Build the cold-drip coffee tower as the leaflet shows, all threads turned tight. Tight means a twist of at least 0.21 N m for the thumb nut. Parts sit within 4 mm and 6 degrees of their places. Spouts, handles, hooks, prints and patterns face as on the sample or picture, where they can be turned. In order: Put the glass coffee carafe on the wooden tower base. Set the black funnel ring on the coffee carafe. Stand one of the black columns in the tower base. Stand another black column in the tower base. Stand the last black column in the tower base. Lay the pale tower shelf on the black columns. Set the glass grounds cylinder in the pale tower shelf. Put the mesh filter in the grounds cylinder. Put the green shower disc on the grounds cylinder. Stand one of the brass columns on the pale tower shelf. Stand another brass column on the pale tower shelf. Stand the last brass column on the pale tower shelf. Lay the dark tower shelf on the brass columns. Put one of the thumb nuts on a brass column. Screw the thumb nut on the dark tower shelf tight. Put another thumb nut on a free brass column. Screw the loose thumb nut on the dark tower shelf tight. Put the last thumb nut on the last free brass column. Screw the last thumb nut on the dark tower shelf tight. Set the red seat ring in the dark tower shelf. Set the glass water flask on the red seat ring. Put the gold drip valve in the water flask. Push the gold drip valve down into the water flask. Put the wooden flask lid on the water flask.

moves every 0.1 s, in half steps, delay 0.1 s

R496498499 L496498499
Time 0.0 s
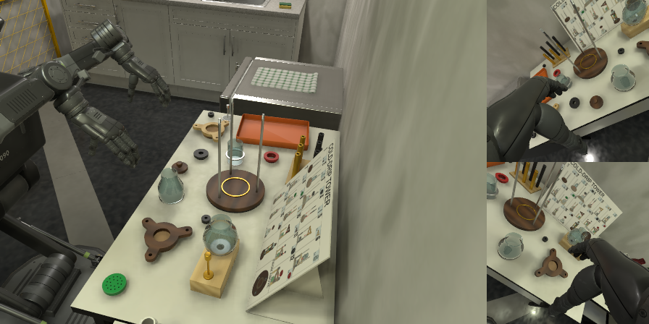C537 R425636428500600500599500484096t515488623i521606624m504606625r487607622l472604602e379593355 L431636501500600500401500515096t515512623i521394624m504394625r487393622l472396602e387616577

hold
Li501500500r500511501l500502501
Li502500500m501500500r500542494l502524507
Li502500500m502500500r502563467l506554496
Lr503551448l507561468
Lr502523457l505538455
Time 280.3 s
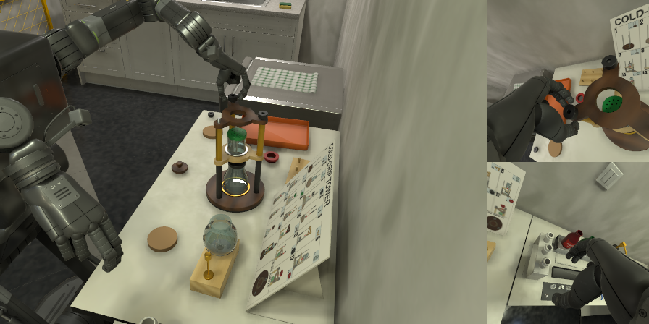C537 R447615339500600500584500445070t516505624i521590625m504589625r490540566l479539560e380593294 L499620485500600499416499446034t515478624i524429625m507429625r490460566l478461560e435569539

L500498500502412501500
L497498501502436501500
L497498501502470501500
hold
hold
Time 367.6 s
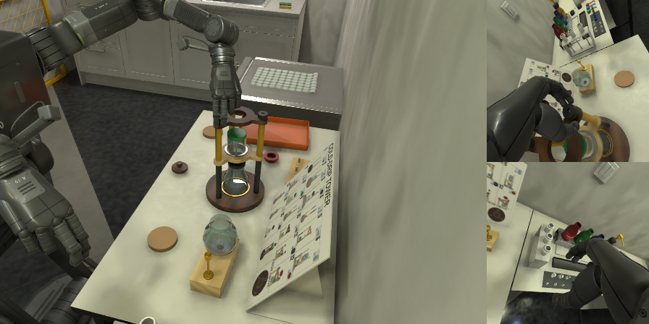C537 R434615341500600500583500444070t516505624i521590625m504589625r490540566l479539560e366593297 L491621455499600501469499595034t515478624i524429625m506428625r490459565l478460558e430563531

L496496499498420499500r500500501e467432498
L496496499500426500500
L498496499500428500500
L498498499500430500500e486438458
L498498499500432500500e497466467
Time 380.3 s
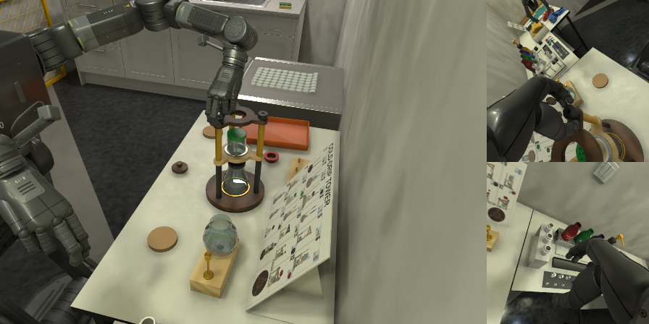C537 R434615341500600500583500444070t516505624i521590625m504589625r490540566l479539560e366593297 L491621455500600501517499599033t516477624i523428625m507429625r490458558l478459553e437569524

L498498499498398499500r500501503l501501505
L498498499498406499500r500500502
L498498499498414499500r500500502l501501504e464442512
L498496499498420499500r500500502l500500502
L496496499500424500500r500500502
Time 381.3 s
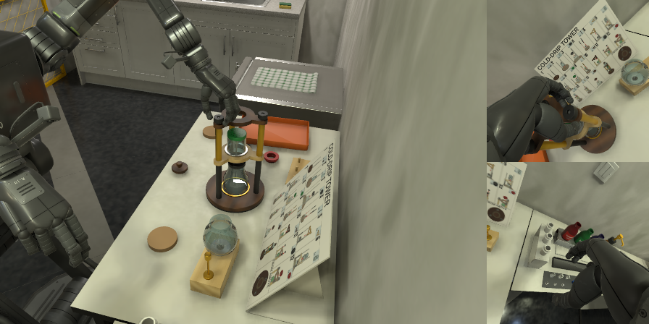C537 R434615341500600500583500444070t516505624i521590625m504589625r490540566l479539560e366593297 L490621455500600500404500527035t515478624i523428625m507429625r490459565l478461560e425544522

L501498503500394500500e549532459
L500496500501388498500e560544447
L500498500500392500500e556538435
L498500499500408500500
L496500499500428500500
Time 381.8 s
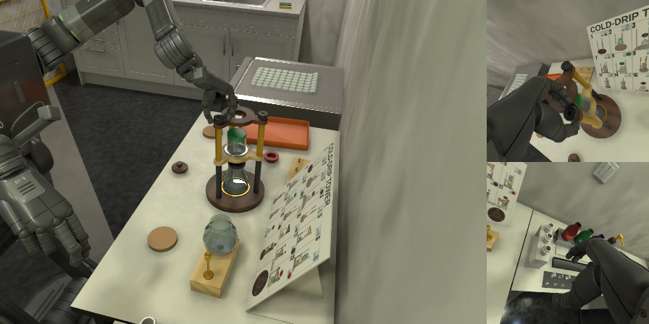C537 R434615341500600500583500444070t516505624i521590625m504589625r490540566l479539560e366593297 L491621455500600500421500439035t515478624i523428625m507429625r490459565l478461560e437552509

L496498500500460500500
hold
hold
hold
Lt500499500i500501500m500501500
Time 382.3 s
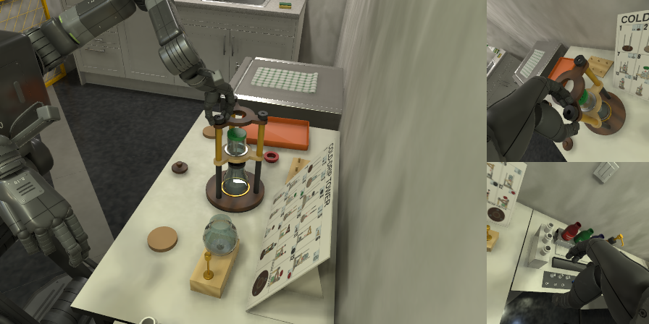C537 R434615341500600500583500444070t516505624i521590625m504589625r490540566l479539560e366593297 L491621455501600500433500426035t515478624i523428625m507429625r490459565l478461560e439552504

L499500502499502502500t500495500i500504500m500505500
hold
Lt500496500i500505500m500505500
L497496503500502500500t500496500i500505500m500505500
Lt500501500i500505500m500505500
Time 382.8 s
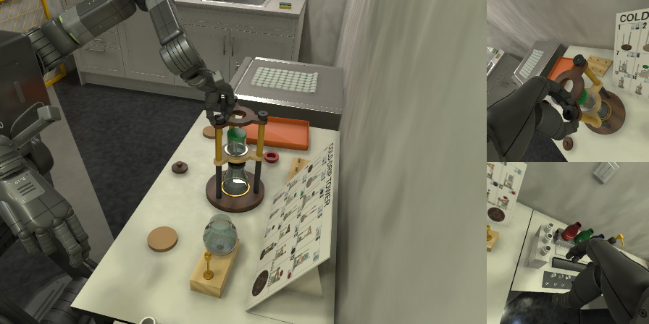C537 R434615341500600500583500444070t516505624i521590625m504589625r490540566l479539560e366593297 L491621455500600500432500427025t515473624i523434625m507434625r490459565l478461560e439552505

Li500502500m500499500
L497498501500504500500t501484496i499507498m499507497r500500499l501500499
L497498501500516500500t503467488i498515495m499515493r500500497l501500497
L497498501500530500500t504463484i498518493m499518492
L497498501500544500500t503471489i498515495m499513494r500500497l501500497
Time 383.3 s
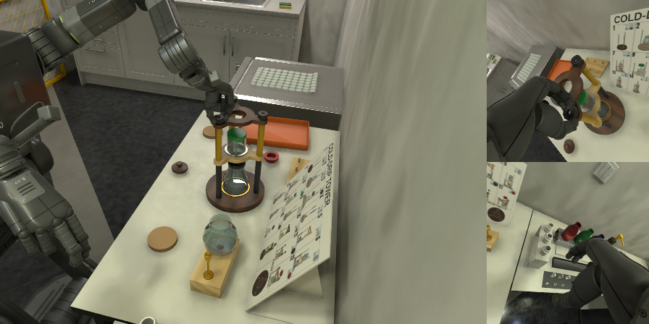C537 R434615341500600500583500444070t516505624i521590625m504589625r490540566l479539560e366593297 L490621455499600500424500435020t516471624i524436625m506437625r490459563l479461557e438552507

L499498502498552499500t503470488i498517494m499514494r500500497l501500498e483504545
L499498502498556499500l500500498
L499498502500556500500i497516494r500500497l500500498
L499496502500556500500
L499498502500556500500t502470488r500499497l500499498e482516549
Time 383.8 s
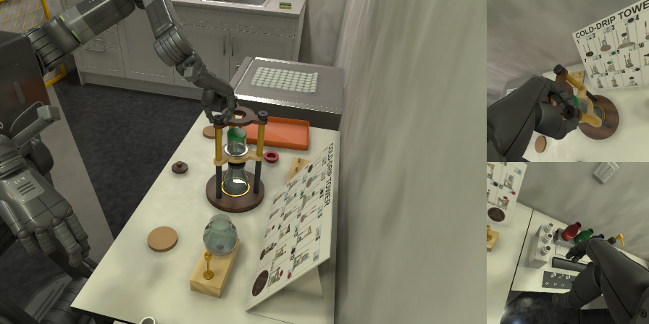C537 R434615341500600500583500444070t516505624i521590625m504589625r490540566l479539560e366593297 L491621455499600500402499479019t516471624i524437625m505437625r490460559l479461554e434555520

L499498502498556499500t502466485i497518493m500516492l500499498
L497496501498556499500t501470488i498516494m501514494l500499498
L497496501498554499500t502466485i497518493m501515493r499499499
L499498502500556500500t501467486i497517493r499499499l500499499e485520535
L497498501501556498500t501470488i497515495m499514494l500499499
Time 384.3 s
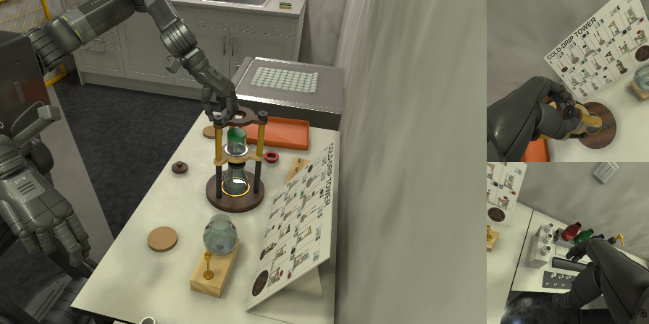C537 R434615341500600500583500444070t516505624i521590625m504589625r490540566l479539560e366593297 L491621455499600500404499529019t516471624i524437625m507437625r490458557l478459552e430561531

L497496501501556498500r500499499
L497496501500556500500t502466485i497517493m499516492
L499498502498556499500t501470488i497516494m500514494
L499498502498556499500
L499496502500556500500
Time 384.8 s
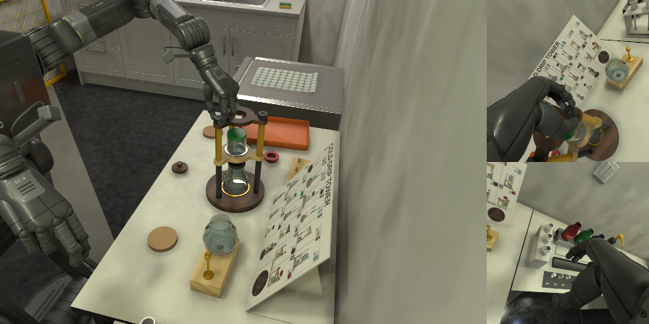C537 R434615341500600500583500444070t516505624i521590625m504589625r490540566l479539560e366593297 L491621455500600500430500572019t516471624i525437625m505437625r490457556l478458551e428567536

L499496502500556500500t501466485i496517493m500516492e510518495
L497496501500558500500t502463482i496520492m500518491
L497496501501558498500t503459479i496522491m500520490
L497496501500558500500
L497496501500558500500t501466485i495518493m498517493r500499499
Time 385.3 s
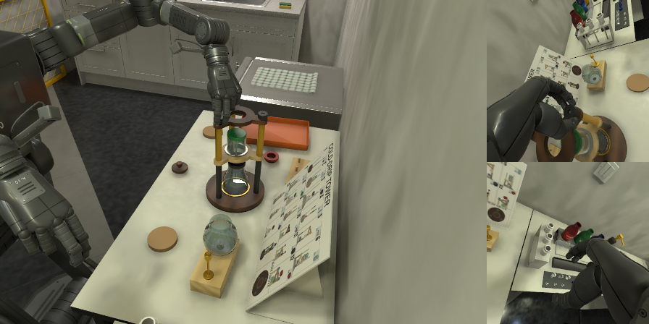C537 R434615341500600500583500444070t516505624i521590625m504589625r490540566l479539560e366593297 L491621455500600500475500597019t516470624i527437625m510436625r490457556l478458551e432573533

L496496500500556500500t501471488i495515494m496514494
L496496500500556500500t501467485i495518493m496516492e526510465
L497498501500556500500t502463483i496520492m499518491
L497496501501556498500t502460480i496522491m500520490
L497496501501558498500i496523490
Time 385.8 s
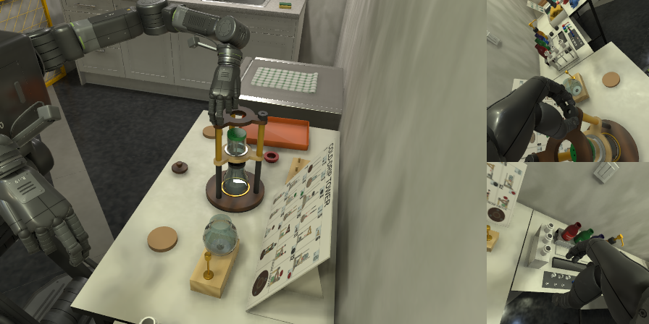C537 R434615341500600500583500444070t516505624i521590625m504589625r490540566l479539560e366593297 L491621455500600500524500597018t518470624i525436625m507437625r490457555l478458551e439577524

L496496500500558500500e529500445
L493496502502554501500m496519491
L492496504502542501500
L494496504500530500500
L495496502500522500500
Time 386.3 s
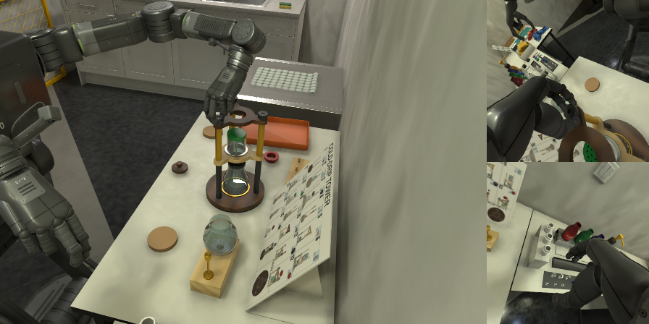C537 R434615341500600500583500444070t516505624i521590625m504589625r490540566l479539560e366593297 L491621455500600499561500580016t520469624i527438625m504439625r490457555l478458551e445578514

L495496502502520501500t498460479i493521491m501518490
L495496502502520501500
L495496502501520498500
L495496502501520498500t496461480
L497498503500494500500
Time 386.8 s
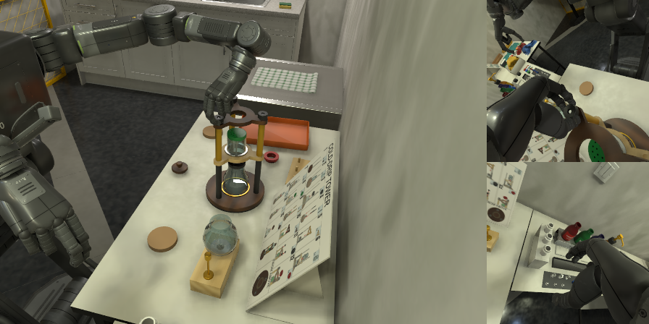C537 R434615341500600500583500444070t516505624i521590625m504589625r490540566l479539560e366593297 L491621454500600499573500568016t521469624i526437625m504439624r490457555l478458551e446578509

hold
L497496503500492500500t494461480m501518491
hold
hold
L495498502t487501498i501491499m499490499
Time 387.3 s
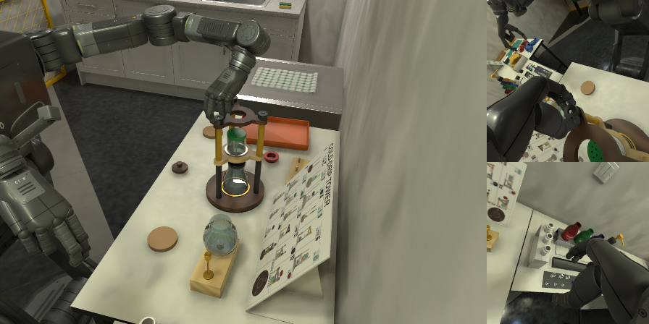C537 R434615341500600500583500444070t516505624i521590625m504589625r490540566l479539560e366593297 L491621454500600499568501573017t520469624i526437625m506438625r490457555l478458551e446579510

Lt485516498i500492499m498491498
Li499491499m497491498
Lt494513499i501490500m498490499r500500501
Lt498504500i498495501m500495501
Lt499496501i497499501m501499502
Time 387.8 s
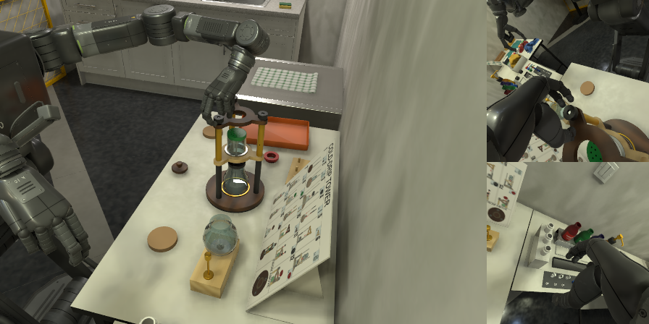C537 R434615341500600500583500444070t516505624i521590625m504589625r490540566l479539560e366593297 L491621455500600499568501573046t506485622i526424624m503424623r490457556l478458551e446578510

Lt499494501i496502501
Lt499494501
hold
Li499500500
hold
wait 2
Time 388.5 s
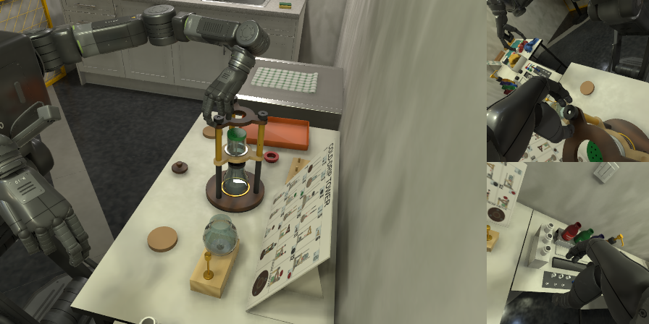C537 R434615341500600500583500444070t516505624i521590625m504589625r490540566l479539560e366593297 L491621455500600499568501573038t504478623i521426625m504426625r490457556l478458551e446578510

hold
L497496501
L496496500
hold
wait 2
L499482502t511507501i502495500m502495500r500503510l501502509
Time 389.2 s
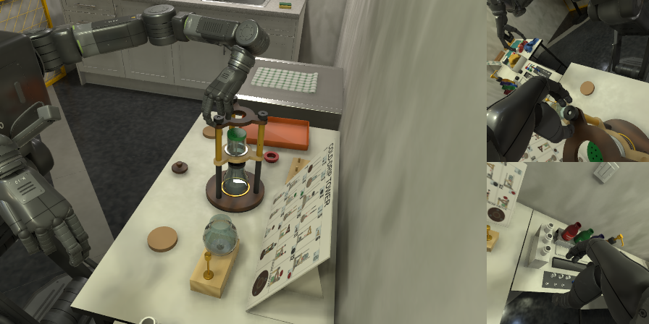C537 R434615341500600500583500444070t516505624i521590625m504589625r490540566l479539560e366593297 L490621454500600499568501573038t504478623i521426625m504426625r490457556l478458551e446578510

L499466502t511513501i502489500m502490500
L503460510502492501500t508517500i502485500m502485500
L509468522501484503500t502514500i501487500m501487500l500500502
L517474536503474503500
L522478544503466503500m500496500e491486520
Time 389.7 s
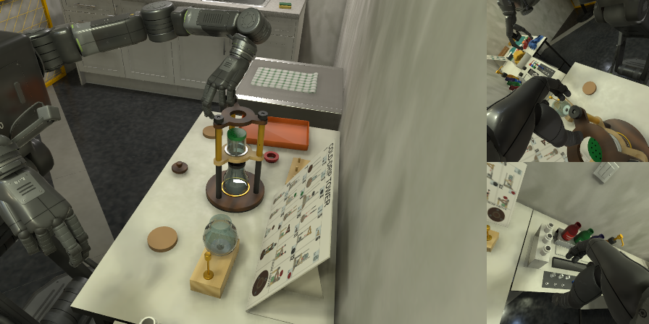C537 R434615341500600500583500444070t516505624i521590625m504589625r490540566l479539560e366593297 L493613458498600501560501580074t515497624i524409625m507409625r490460566l479461560e445576511

L525480548503462503500e490486522
L523482547501462503500i500499500e488490526
L521486542501462503500
L519488541501462503500
L520488539501462503500
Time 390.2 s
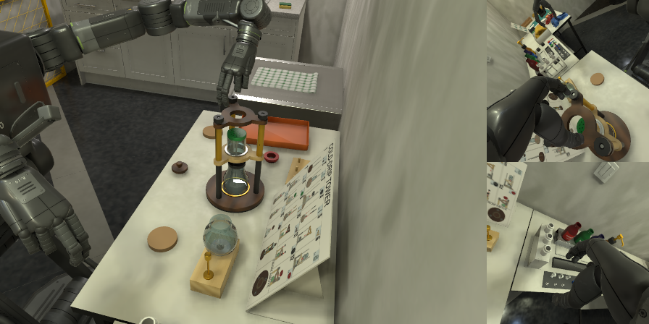C537 R434615341500600500583500444070t516505624i521590625m504589625r490540566l479539560e366593297 L499609470495600501529501596076t514499624i524408625m507408625r490460566l479461560e442573518

L518490537501464503500
L515494533500462500500
L514496531500462500500
L512498530500462500500
L513500528501462498500e477496534
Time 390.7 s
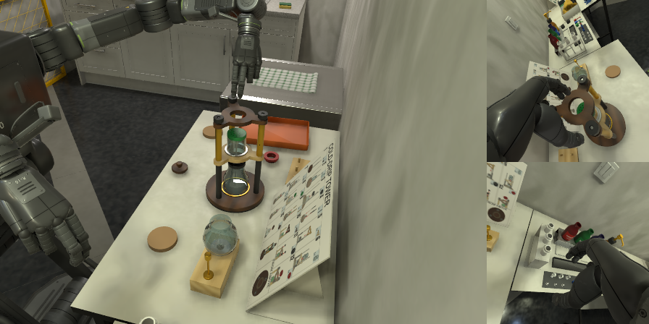C537 R434615341500600500583500444070t516505624i521590625m504589625r490540566l479539560e366593297 L504608479493600499496500600076t514499624i524408625m507408625r490460566l479461560e437574526

L515504529501462498500e477496532
L517508530501462498500e479496528
L520512533501462498500e484506526
L525516537501462496500e487508523
L535526543501462498500e488508515
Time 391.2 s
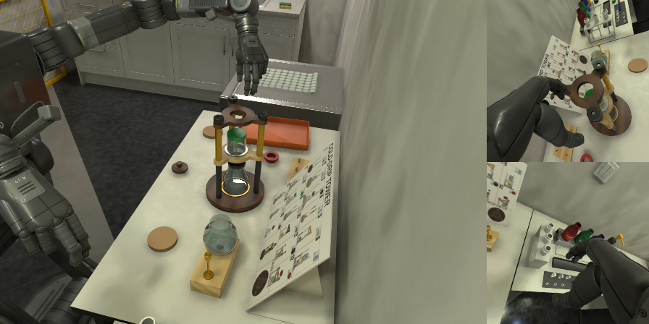C537 R434615341500600500583500444070t516505624i521590625m504589625r490540566l479539560e366593297 L509611487495600498461500592076t514499624i524408625m507408625r490460566l479461560e432574534

L540534549501462498500
L543542550501462498500
L545550551501462498500
L543560546501462498500
L538564542503462499500
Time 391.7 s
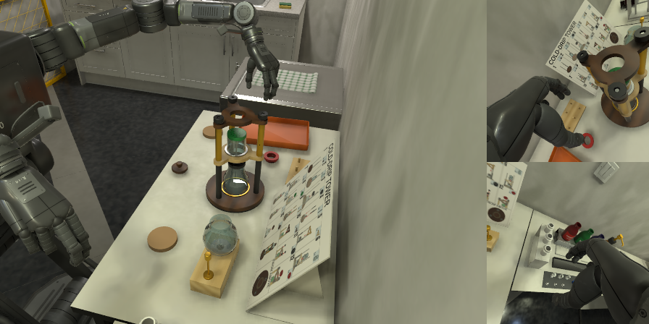C537 R434615341500600500583500444070t516505624i521590625m504589625r490540566l479539560e366593297 L521624500497600497432500574076t514499624i524408625m507408625r490460566l479461560e433578535

L532568535503462499500
L528568529501464498500e503514499
L524570526501464498500e503514497
L524570522503462497500
L521574518503460497500
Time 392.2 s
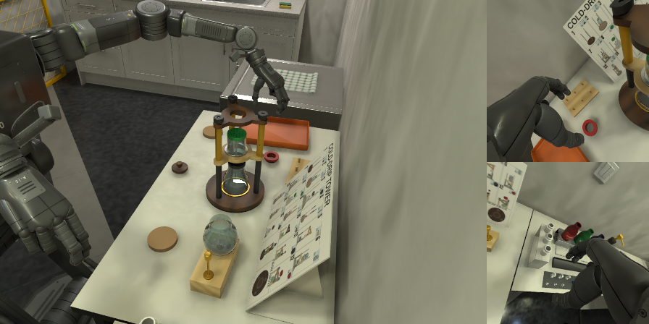C537 R434615341500600500583500444070t516505624i521590625m504589625r490540566l479539560e366593297 L529643508498600497411500546076t514498624i524408625m507408625r490460566l479461560e434583534

L519576518503462499500
L515578516503464499500
L516582514503462499500
L516586514501462498500
L515592512501462498500
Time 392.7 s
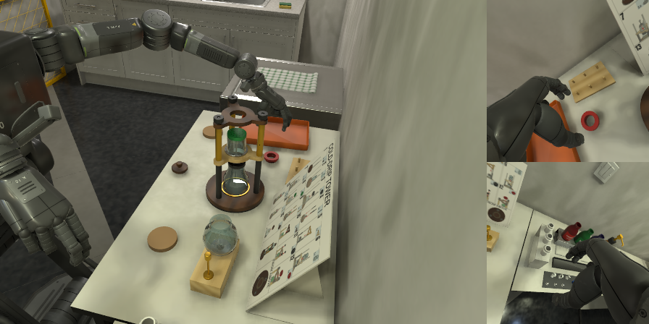C537 R434615341500600500583500444070t516505624i521590625m504589625r490540566l479539560e366593297 L534665512499600498401499514076t514498624i524408625m507408625r490460566l479461560e438591529

L513596511503464499500
L510594508503470499500e522562453
L506576507503480499500e512562462
L500552504501490498500e507546475
L499524502
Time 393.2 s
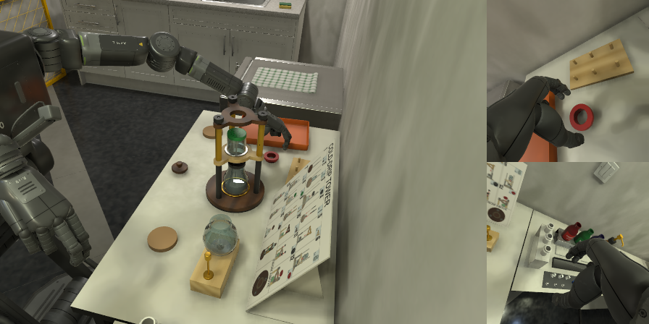C537 R434615341500600500583500444070t516505624i521590625m504589625r490540566l479539560e366593297 L537687515500600499400500491076t514498624i524408625m507408625r490460566l479461560e442604519

L497506501
hold
hold
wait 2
L498496499
L499494497
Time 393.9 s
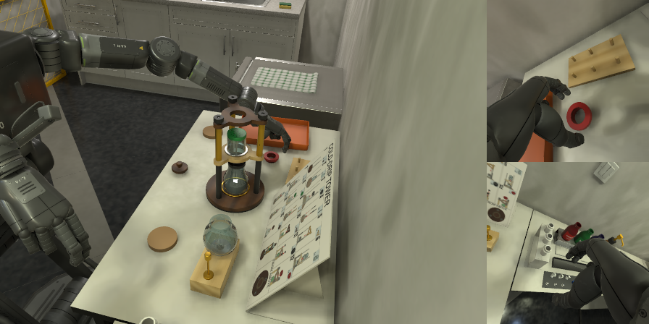C537 R434615341500600500583500444070t516505624i521590625m504589625r490540566l479539560e366593297 L537688515500600500400500491076t514498624i524408625m507408625r490460566l479461560e442605518

hold
hold
L498498499
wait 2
L498512499
L496526500502498501500
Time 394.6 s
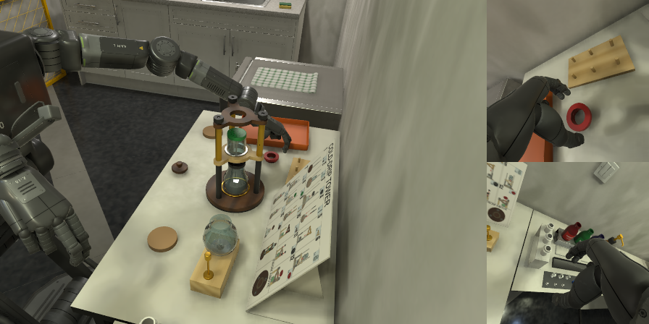C537 R434615341500600500583500444070t516505624i521590625m504589625r490540566l479539560e366593297 L537689514500600499400500491076t514498624i524408625m507408625r490460566l479461560e442606517

L496532500
L498528499500500500500
L498516499
L497504501
hold
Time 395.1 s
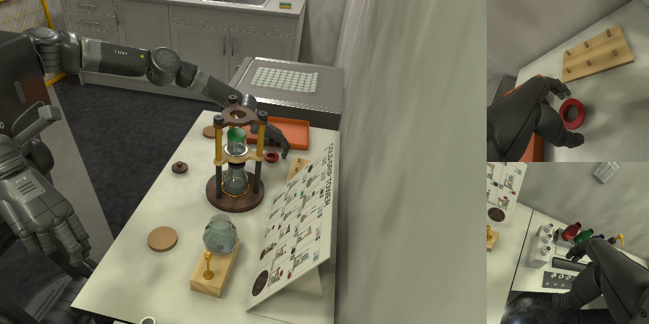C537 R434615341500600500583500444070t516505624i521590625m504589625r490540566l479539560e366593297 L537695515500600500400500491076t514498624i524408625m507408625r490460566l479461560e443612514

hold
Lt502488501i498507501m497506500
Lt502486501i499505501m497503502
Li501507500m497507499
Lt501493499i502507500m499507499
Lt501495499i501507500m499507499
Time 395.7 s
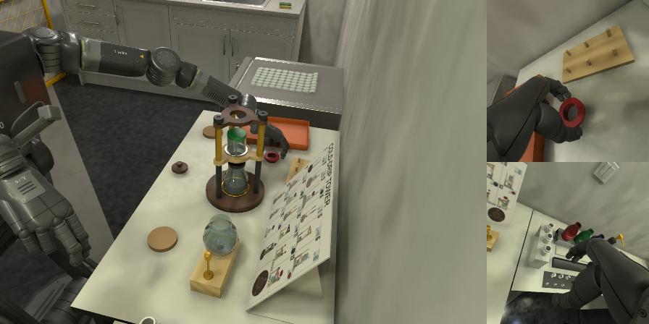C537 R434615341500600500583500444070t516505624i521590625m504589625r490540566l479539560e366593297 L537695515500600500400500491057t516486625i524415626m503414625r490460566l479461560e443612514

Lt501496499i500507500m500506499
Lt501495500i499507500m500506499
Lm500506499
Lt501494500i499504500m501506499
Lt500493499m501506498
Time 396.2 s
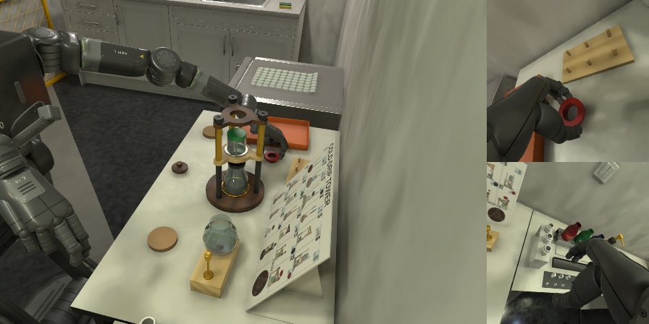C537 R434615341500600500583500444070t516505624i521590625m504589625r490540566l479539560e366593297 L537695515500600500400500491050t517485625i524420626m503421624r490460566l479461560e443612514

hold
Lm500505499
hold
L498488499
L498472499
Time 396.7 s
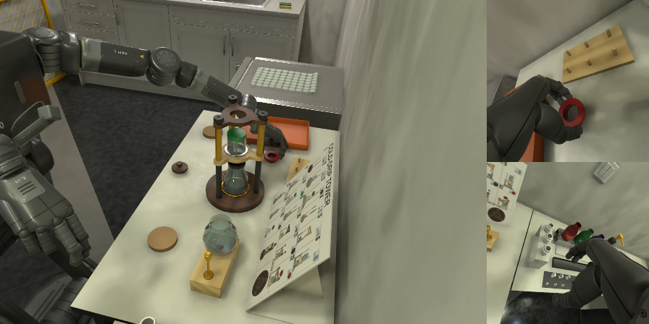C537 R434615341500600500583500444070t516505624i521590625m504589625r490540566l479539560e366593297 L537695515500600500400500491050t518486625i524420626m503422624r490460566l479461560e443611514

L497448497500502500500
L496422494500506500500
L494404487500512500500e494428540
L492398482498516499500e491428537
L489396477497518501500
